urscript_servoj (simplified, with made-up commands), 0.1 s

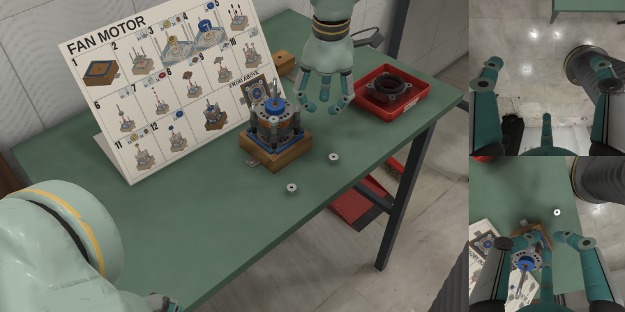R joints 107 51 -105 105 -113 103 104, 482 -280 140, 1 0 -100, -11 99 0, 26, tips 0 -21 147, 18 10 147, -18 10 146. L joints 115 43 -104 84 -111 116 -89, 539 290 231, 0 0 -100, 0 -100 0, 142, tips 0 82 147, 71 -41 147, -71 -41 147. Torso joints 342. Base. Camera 377 362 676, 29 -63 -72, -93 -35 -7
right: servoj([1.8755, 0.8880, -1.8351, 1.8388, -1.9671, 1.8037, 1.8167])
right: rq_move(208)
right: set_thumb([0.000, -0.021, 0.147])
right: set_index([0.018, 0.010, 0.147])
right: set_middle([-0.018, 0.010, 0.146])
left: servoj([2.0010, 0.7526, -1.8189, 1.4746, -1.9443, 2.0266, -1.5514])
left: rq_move(0)
left: set_thumb([0.000, 0.082, 0.147])
left: set_index([0.071, -0.041, 0.147])
left: set_middle([-0.071, -0.041, 0.147])
set_torso([0.342])
set_base([0.000, 0.000, 0.0000])

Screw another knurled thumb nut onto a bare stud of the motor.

right: servoj([1.7480, 0.9230, -1.8424, 1.9762, -2.0407, 1.6882, 1.9070])
set_base([0.000, 0.000, 0.0002])
